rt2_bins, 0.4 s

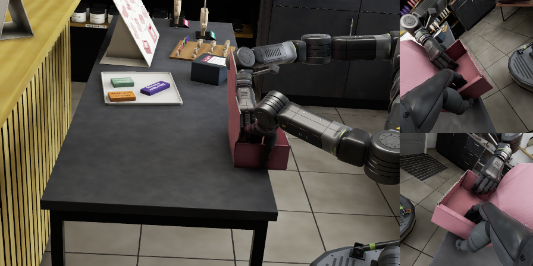R 488 182 817, -12 -1 -99, -36 93 4, 59, tips 15 10 125, 21 83 126, 4 85 125, -12 83 121, -28 86 109. L 403 350 829, 0 -1 -100, -37 93 -1, 21, tips 15 -31 123, 21 -67 125, 4 -68 125, -13 -67 121, -27 -65 109. Base. Camera 120 1846 1614, 27 -86 -43, -94 -33 7

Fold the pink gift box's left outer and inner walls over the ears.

0 128 128 128 128 128 128 83 128 128 128 128 128 128 128 127 128 128 128 128 128 128 128 127 128 129 128 128 128 249 129 124 126 128 131 127 129 129 127 128 129 128 128 128 128 128 128 128
